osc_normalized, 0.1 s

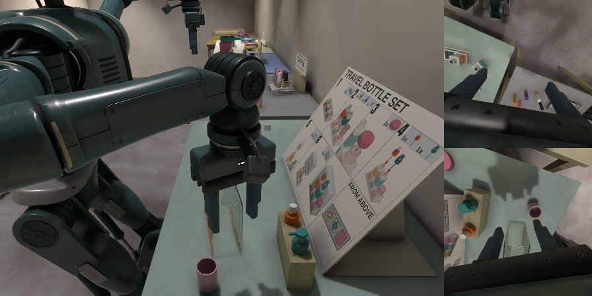R 346 -407 134, -1 0 -100, -94 -33 1, 56. L 342 353 275, 0 0 -100, 0 100 0, 110. Base. Camera 283 -741 428, 13 88 -46, 99 -15 -2

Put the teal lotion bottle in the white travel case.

[-0.085, -0.002, -0.086, -0.002, 0.000, -0.153, -0.02, 0.000, 0.000, 0.000, 0.000, 0.000, 0.000, -1.00, 0.000, 0.000, 0.000]
